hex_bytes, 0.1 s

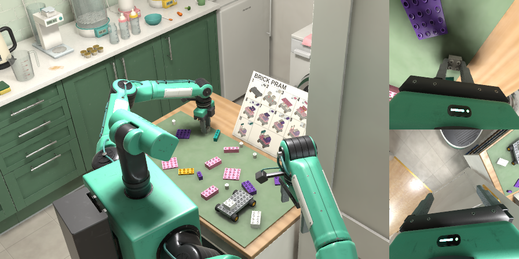R 190 962 934, 0 100 0, -28 0 96, 110. L -53 1287 1806, 0 100 -1, 51 1 86, 30. Base. Camera 1314, -5 58 81, 100 8 0

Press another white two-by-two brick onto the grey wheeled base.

800800800800800800000800800800800800800D00800800800
